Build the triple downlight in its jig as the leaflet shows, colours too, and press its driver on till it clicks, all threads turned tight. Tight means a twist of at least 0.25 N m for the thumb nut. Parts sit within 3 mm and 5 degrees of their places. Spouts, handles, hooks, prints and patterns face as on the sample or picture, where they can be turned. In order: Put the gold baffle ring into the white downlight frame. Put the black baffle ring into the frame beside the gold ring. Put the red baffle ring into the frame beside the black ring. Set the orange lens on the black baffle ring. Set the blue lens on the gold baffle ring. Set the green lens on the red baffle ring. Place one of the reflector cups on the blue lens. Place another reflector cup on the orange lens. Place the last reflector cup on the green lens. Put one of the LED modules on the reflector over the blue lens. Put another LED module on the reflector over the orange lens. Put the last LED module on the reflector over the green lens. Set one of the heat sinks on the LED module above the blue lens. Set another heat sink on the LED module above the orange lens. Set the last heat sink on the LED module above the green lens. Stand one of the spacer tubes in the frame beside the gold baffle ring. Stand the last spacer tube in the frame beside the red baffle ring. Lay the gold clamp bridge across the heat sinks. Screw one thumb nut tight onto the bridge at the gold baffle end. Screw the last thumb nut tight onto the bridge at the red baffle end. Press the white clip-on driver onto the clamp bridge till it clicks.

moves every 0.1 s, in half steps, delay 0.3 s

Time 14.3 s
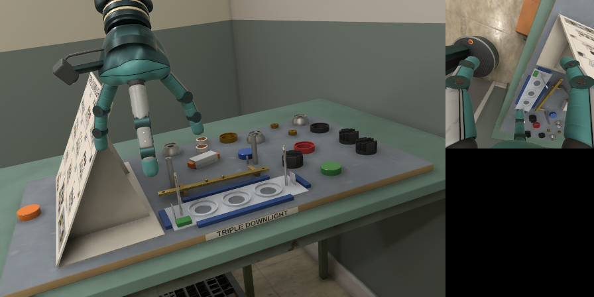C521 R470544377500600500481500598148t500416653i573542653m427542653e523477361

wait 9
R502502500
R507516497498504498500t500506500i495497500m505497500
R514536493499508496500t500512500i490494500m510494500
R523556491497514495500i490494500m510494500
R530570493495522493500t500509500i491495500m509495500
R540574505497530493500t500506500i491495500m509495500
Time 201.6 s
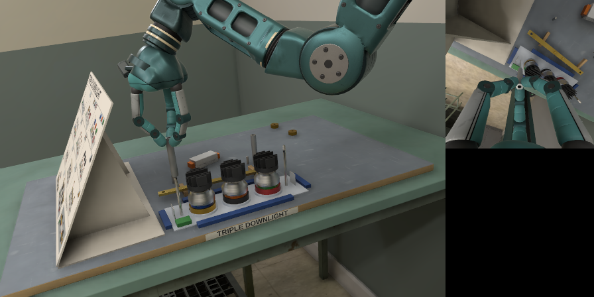C521 R470554411499600498593502536007t500489652i510506652m489506652e539523387

R500502500m512491493
R500512500m512491493
R500526500i488493493m512491492
R500532500m512491492
R502542500i489493493m512491492
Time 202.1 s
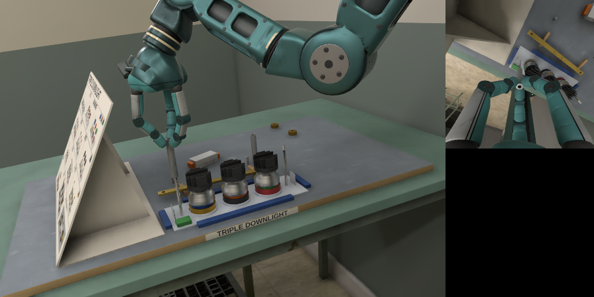C521 R470555411499600498593502536007t500489652i510506652m489506652e540523387

R502542500i490494495m512491493
R500540500i491494495m513491493
R500532500m513491492
R502532500m513490492
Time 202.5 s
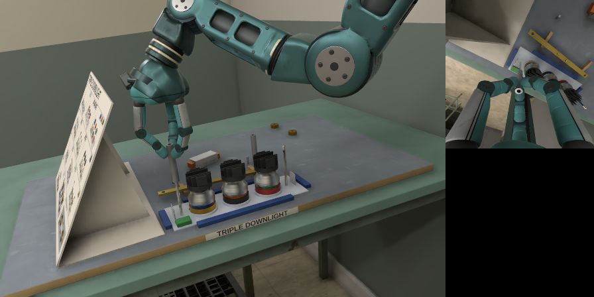C521 R470562411499600498593501536007t500489652i509505651m488507652e541524386

R502532500m513490492
R500532500m513490492
R500530500m513490492
R500526498m513490492
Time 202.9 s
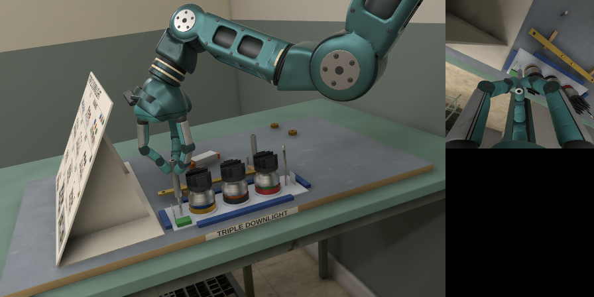C521 R470569411499600498593502536007t500489652i509505651m488507652e543525385

R500518498m513490492
R500510498m513490492
R500504500m513490492
Rt499510495m513489492
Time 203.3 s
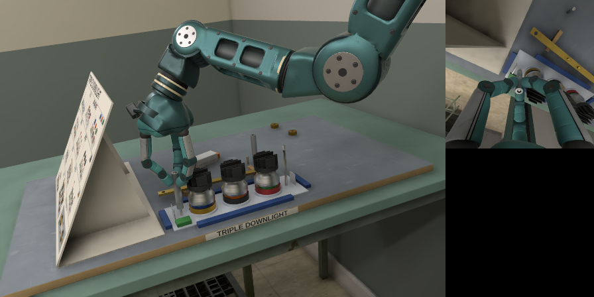C521 R470574411499600498593501536007t500489652i509505651m488507652e543526385

Rt499510495m513489492
Rt499510495m513489491
R500500500t499510495m513489491
R500506500t499510495m513489491
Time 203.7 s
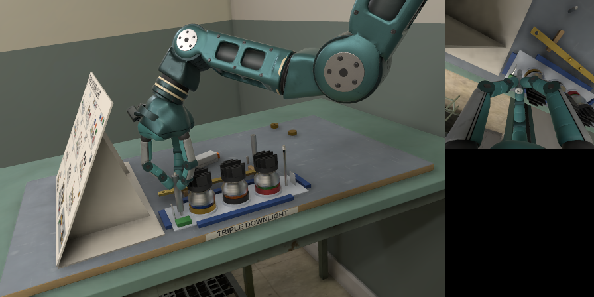C521 R470575411499600498593502536007t500489652i509505651m488507652e543526385

R500512500t499510495m512489492
R500512500t499510495m512489492
R500510500t499510495i491495495m512489492
Rt499510495m513489491
Rt499510495m513489491
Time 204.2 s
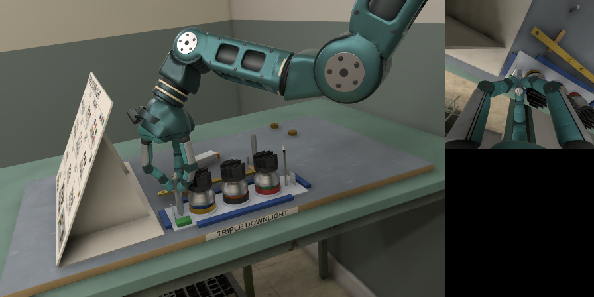C521 R470577411499600498593502536007t500489652i509505651m488507652e544526385

Rt499510495m513489491
Rm512489491
Rt499508496i493496497m510492494
Rt500503499i498499499m503497498
R500502500t500499500i501500500m499500500
Rt500499500
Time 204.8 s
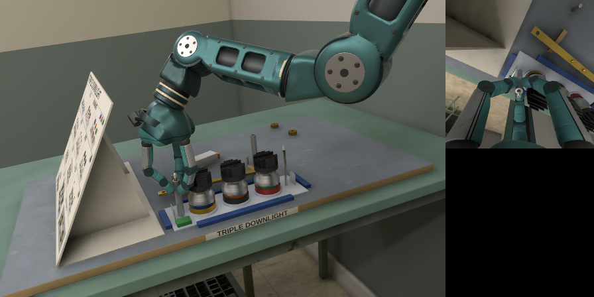C521 R470577411499600498593502536007t500489652i509505651m488507652e544526385

Rt500498500i502501500m499501500
Rt500498500i502501500m498501500
R502496500t500493500i506503500m495503500
R502482500t500488500i510506500m490506500
